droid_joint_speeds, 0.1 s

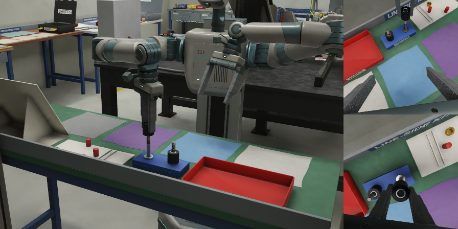R joints 98 22 -88 80 -84 96 -81, 683 -98 150, 0 0 -100, -64 -77 0, 39. L joints 115 39 -90 137 -91 76 -111, 483 87 226, 38 -24 -89, -53 -85 0, 128. Torso joints 622. Base. Camera 1837 370 645, -89 -30 -34, -32 95 1

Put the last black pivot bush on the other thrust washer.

[-0.03, 0.01, -0.01, 0.02, -0.03, -0.03, 0.01, 1.00, 0.00, 0.00, 0.00, 0.00, 0.00, 0.00, 0.00, 0.00, 0.000, 0.000, 0.000, 0.00]
